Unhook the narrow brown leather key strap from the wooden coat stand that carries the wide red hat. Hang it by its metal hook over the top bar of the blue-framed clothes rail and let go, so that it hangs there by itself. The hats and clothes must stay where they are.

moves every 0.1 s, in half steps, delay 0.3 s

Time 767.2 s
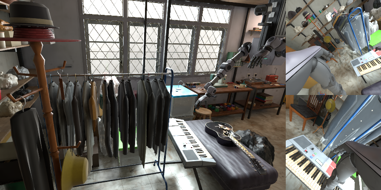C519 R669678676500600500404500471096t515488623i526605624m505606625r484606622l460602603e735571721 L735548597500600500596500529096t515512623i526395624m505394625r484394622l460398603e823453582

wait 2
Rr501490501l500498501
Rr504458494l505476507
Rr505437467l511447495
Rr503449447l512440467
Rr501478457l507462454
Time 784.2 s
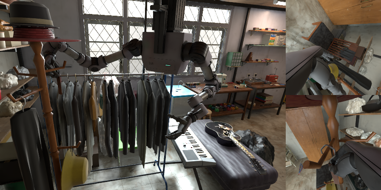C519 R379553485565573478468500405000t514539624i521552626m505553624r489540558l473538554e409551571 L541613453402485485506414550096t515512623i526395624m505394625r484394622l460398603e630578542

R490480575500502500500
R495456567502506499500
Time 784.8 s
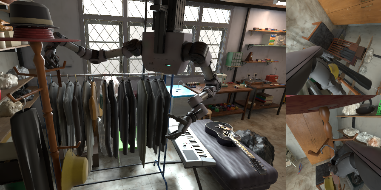C519 R373541503564573475464500407000t514539624i521552626m505553624r488542556l472540551e407536587 L541613453402485486506414550096t515512623i526395624m505394625r484394622l460398603e630578542

R498492501
hold
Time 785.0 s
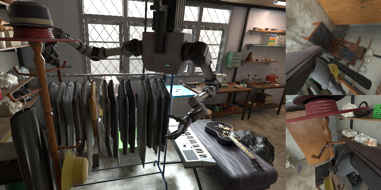C519 R372538504563573474462500407000t515539624i521552626m505553624r488543556l472540550e407533589 L541613453402485486506414550096t515512623i526395624m505394625r484394622l460398603e630578542

R500500500
hold
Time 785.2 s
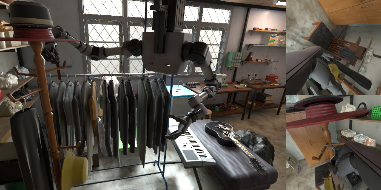C519 R372537504563573474462500408000t515539624i521552626m505553624r488543556l472540550e407533589 L541613453402485485506414550096t515512623i526395624m505394625r484394622l460398603e630578542

B500501496
B500503488
B500505479
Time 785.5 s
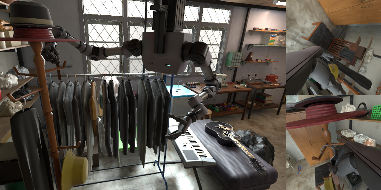C519 R372537504563573474462500407000t515539624i521552626m505553624r488543556l472540550e407533589 L541613453402485485506414550096t515512623i526395624m505394625r484394622l460398603e630578542

B501508471
B502510463
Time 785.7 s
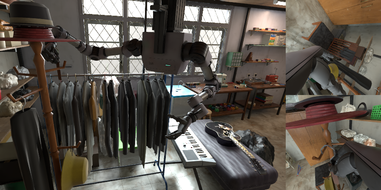C519 R372537505563573474461500408000t515539624i521552626m505553624r488543556l472540550e408533591 L540613453402485486506414550096t515512623i526395624m505394625r484394622l460398603e631578540

B502511456
B502513449
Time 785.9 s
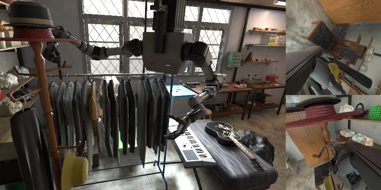C519 R372537511562573471458500409000t515539624i521552626m505553624r488543556l472540550e412533595 L538613453402485490508414550096t515512623i526395624m505394625r484394622l460398603e632578536

B502515441
Rt508538478i498474486m500484491 B502516436
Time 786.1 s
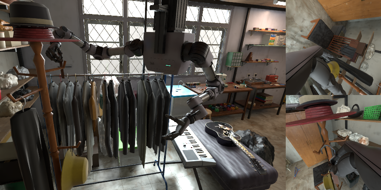C519 R372537522560573467451500413000t515539624i521552626m505553624r488543556l472540550e418533602 L533613451401485498512414549096t515512623i526395624m505394625r484394622l460398603e633578528

B502517432
B503518428
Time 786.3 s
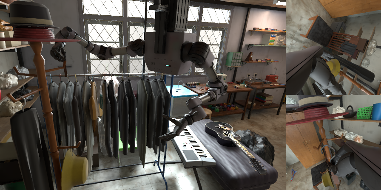C519 R374537535556573461443500418000t515539624i521552626m505553624r488543556l472540550e426533611 L528613450401485506516414548096t515512623i526395624m505394625r484394622l460398603e634578518

B503519425
B504521420
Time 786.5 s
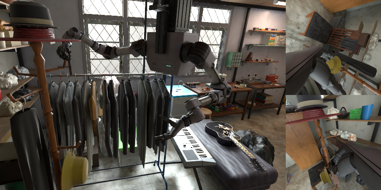C519 R376537546553573457437500422000t515539624i521552626m505553624r488543556l472540550e437533620 L523613449402485514520414546096t515512623i526395624m505394625r484394622l460398603e634578506

B504521418
B504521418
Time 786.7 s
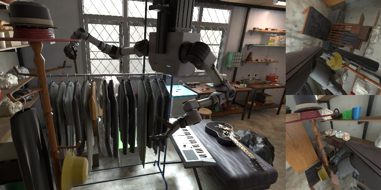C519 R382537566547573450427500432000t515539624i521552626m505553624r488543556l472540550e450533629 L514613449405485528526414543096t515512623i526395624m505394625r484394622l460398603e633578493

B503521418
B503521419
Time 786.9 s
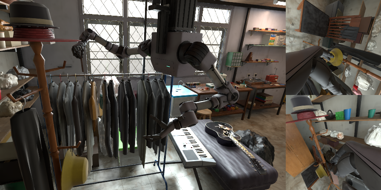C519 R388537578542573446421500439000t515539624i521552626m505553624r488543556l472540550e465533636 L509613450408485536530414540096t515512623i526395624m505394625r484394622l460398603e630578478

B504520420
B504519423
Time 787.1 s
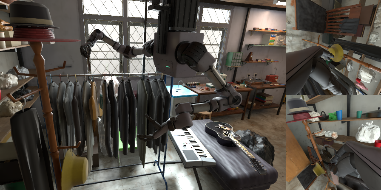C519 R397537594535573441414500449000t515539624i521552626m505553624r488543556l472540550e481533642 L501613452413485547535414536096t515512623i526395624m505394625r484394622l460398603e625578465

B503518427
B502517434
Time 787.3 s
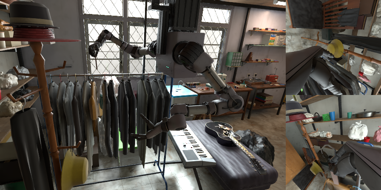C519 R412537611525573436407500463000t515539624i521552626m505553624r488543556l472540550e497533645 L492613455422485560540414530096t515512623i526395624m505394625r484394622l460398603e618578452

B502516437
B502514444
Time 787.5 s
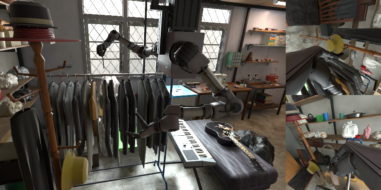C519 R420537620520573434404500471000t515539624i521552626m505553624r488543556l472540550e512533647 L487613457427485567543414527096t515512623i526395624m505394625r484394622l460398603e611578441

B502513450
B502511457
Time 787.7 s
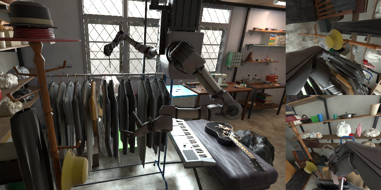C519 R435537631511573433401500484000t515539624i521552626m505553624r488543556l472540550e526533647 L481613461436485575546414521096t515512623i526395624m505394625r484394622l460398603e604578432

B501509465
B501507473
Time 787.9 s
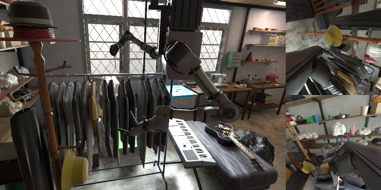C519 R444537638506573432400500491000t515539624i521552626m505553624r488543556l472540550e536533646 L477613465442485580547414518096t515512623i526395624m505394625r484394622l460398603e597578426

B501505480
B500502490
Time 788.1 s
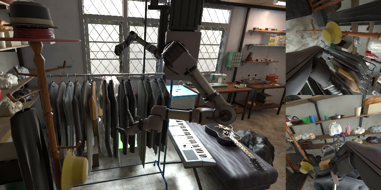C519 R450537641503573432400500496000t515539624i521552626m505553624r488543556l472540550e543533644 L475613466446485583548414516096t515512623i526395624m505394625r484394622l460398603e592578422

hold
hold
